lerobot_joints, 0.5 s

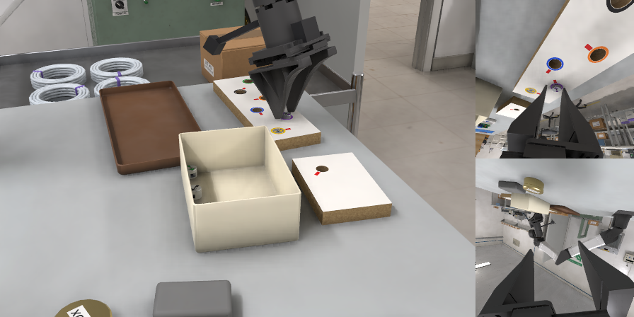R joints 64 -70 166 9 93 -22, 193 -91 125, 48 84 -26, -85 37 -37, 75. L joints -7 49 55 63 71 -59, 563 339 32, 25 -30 -92, 81 58 3, 26. Camera 387 -382 363, 13 86 -49, 99 -16 -1
{"right_j1.pos": 63.7, "right_j2.pos": -69.7, "right_j3.pos": 166.2, "right_j4.pos": 8.7, "right_j5.pos": 93.2, "right_j6.pos": -21.9, "right_grip.pos": 100, "left_j1.pos": -6.7, "left_j2.pos": 48.6, "left_j3.pos": 55.4, "left_j4.pos": 62.9, "left_j5.pos": 71.1, "left_j6.pos": -59.4, "left_grip.pos": 34}

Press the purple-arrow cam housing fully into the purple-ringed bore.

{"right_j1.pos": 63.7, "right_j2.pos": -69.7, "right_j3.pos": 166.2, "right_j4.pos": 8.7, "right_j5.pos": 93.2, "right_j6.pos": -21.9, "right_grip.pos": 100, "left_j1.pos": -6.5, "left_j2.pos": 47.5, "left_j3.pos": 55.8, "left_j4.pos": 62.0, "left_j5.pos": 70.9, "left_j6.pos": -59.5, "left_grip.pos": 34}
